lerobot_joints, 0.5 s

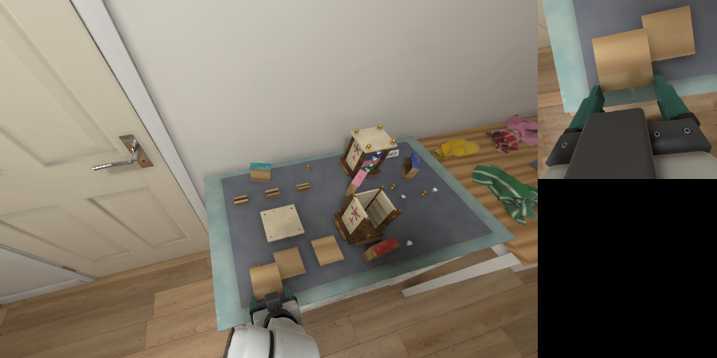R joints -117 65 131 124 -30 -48 -30, 588 152 68, 50 0 -86, 0 -100 0, 77. Torso joints 598. Base. Camera 513 177 681, 58 -15 -80, -26 -97 0
{"j1.pos": -116.9, "j2.pos": 65.2, "j3.pos": 131.2, "j4.pos": 124.0, "j5.pos": -29.9, "j6.pos": -47.7, "j7.pos": -30.4, "grip.pos": 82, "t1.pos": 597.5, "forward.pos": 0.0, "left.pos": 0.0, "turn_left.pos": 0.0}

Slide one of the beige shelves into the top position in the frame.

{"j1.pos": -116.9, "j2.pos": 65.1, "j3.pos": 131.2, "j4.pos": 124.0, "j5.pos": -29.8, "j6.pos": -47.8, "j7.pos": -30.5, "grip.pos": 72, "t1.pos": 597.5, "forward.pos": -22.3, "left.pos": -72.4, "turn_left.pos": 0.0}
